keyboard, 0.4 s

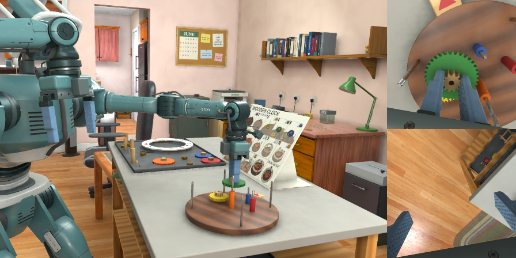R -257 142 721, 12 99 -4, 36 0 93, 110. L 136 330 1013, 0 100 0, 23 0 -97, 20. Base. Camera 424, 0 17 98, 100 -3 0

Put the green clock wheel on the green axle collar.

L> f6 q1 x20
